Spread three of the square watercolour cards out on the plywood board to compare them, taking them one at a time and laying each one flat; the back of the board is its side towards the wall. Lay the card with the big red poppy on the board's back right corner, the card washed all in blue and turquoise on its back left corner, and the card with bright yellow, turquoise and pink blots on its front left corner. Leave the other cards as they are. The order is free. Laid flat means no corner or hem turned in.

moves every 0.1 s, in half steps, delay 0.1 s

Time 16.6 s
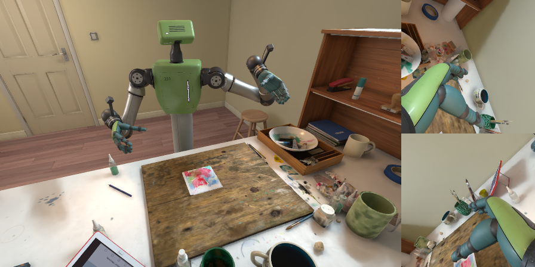C532 R435601408596517479478504403096t515488623i521606624m504606625r487607622l472604602e377651504 L575564434472521406411457516096t515512623i521394624m504394625r487393622l472396602e603607526

hold
Lt507496501i500497499m500499500
Lt537474501i501491496m500491499r500496499
Lt558443487i503475486m500478495r499487495l497496497
Lt550418467i505470479m500461483r497472485l494491493
Lt510412453i505472478m500465479r496469480l490484486
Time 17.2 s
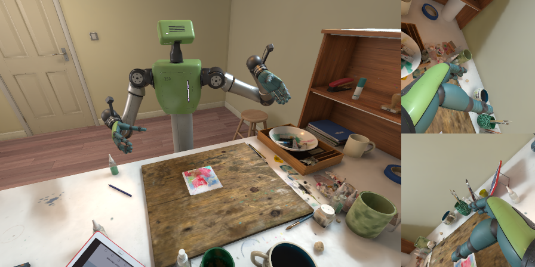C532 R435601408596517479478504403096t515488623i521606624m504606625r487607622l472604602e377651504 L575564434472521406411457516089t552488624i522385620m504383624r487388620l471395602e603607526

Lt485439464i503484485r496479484l491484485
Lt480469481i501495495m501491491l494492492
Lt488490495i498503503m500498499
Lt496506505i493527521m500519514r500511509l499501501
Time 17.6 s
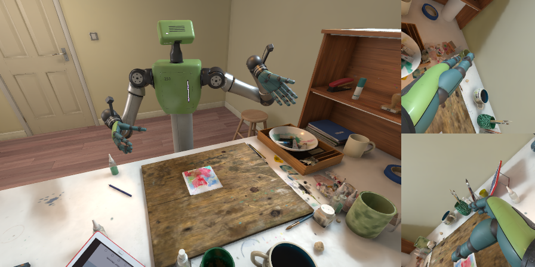C532 R435601408596517479478504403096t515488623i521606624m504606625r487607622l472604602e377651504 L575564434472521406411457516033t563401577i527358599m504349603r483358601l462381590e603607526

Lt492521512i491559528m499574520r503553521l502523512
Lt483535511i493579519m501602486r506591498l510562506
Lt471543500i497562506m502580456r507585458l515575477
Lt473536494m502536457r505547450l512551457
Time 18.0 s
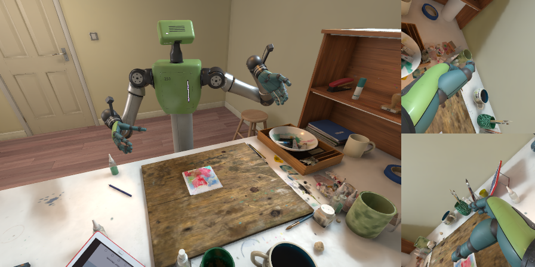C532 R435601408596517479478504403096t515488623i521606624m504606625r487607622l472604602e377652504 L575564434472521406411457516000t550418588i517414629m504421621r486413620l465410605e603607526

Lt480523493i501511498l508518466
Lt492509497i500502499m501502493
Lt496503497i500503499m500500495r500500495l501500495
Rt507504501i500503499m500501500 Lt498502499i500504499l500499496
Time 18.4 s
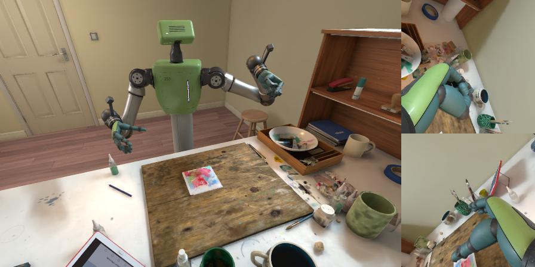C532 R435601408596517479478504403096t515488623i521606624m504606625r487607622l472604602e377652504 L575564434472521406411457516000t523454582i517447626m506457578r490460570l478462564e603607526

Rt537527501i501509496m500509499r500504499
Rt558557487i503525486m500522495r499513495l497504497 Li500501500
Rt550582467i505530479m500539482r497528485l494509493 Li500501500
Rt510587453i505528478m500535479r496531480l490516486
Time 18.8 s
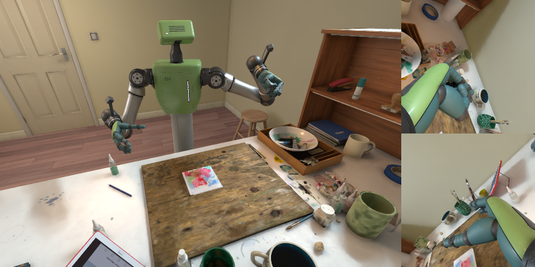C532 R435601408596517479478504403089t552512624i522615620m504617624r487612620l471605602e377651504 L575564434472521406411457516000t521455581i517451625m506456574r490460567l478461560e603607526

Rt485561464i503516485r496521484l491516485
Rt480532481i501505495l494508492
Ri498497503m501500500r499502498
Rt495494506i493473521m500479515r500489509l499499500
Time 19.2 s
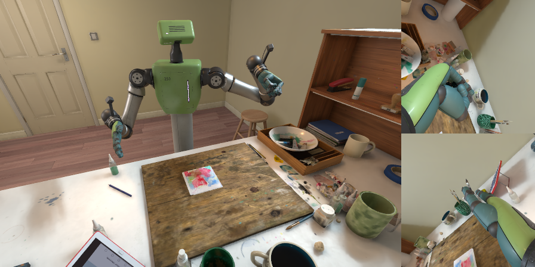C532 R435601408596517479478504403033t563599577i527642599m504651604r483642601l462619590e377651504 L575564434472521406411457516000t521456581i517452624m506456574r490460567l478461560e603607526

Rt492478512i491441528m500425517r503447521l502477512
Rt482464511i493421519m501399482r506409497l510438506
Rt471456500i497438506m502421455r507415458l515425476
Rt473464495m502467455r504453450l512449456
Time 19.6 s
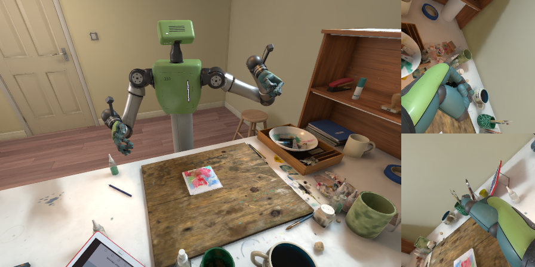C532 R435601408596517479478504403000t550582588i517586629m504576620r486587620l465590605e377651504 L575564434472521406411457516000t521456581i517452624m506456574r490460567l478461560e603607526

Rt482479495l508483466
Rt491489497i500498499r500499491
Rt497498497i500497499r500500495l501500495
R504502499499498504500t499499498i500496499 L501504492501504496500
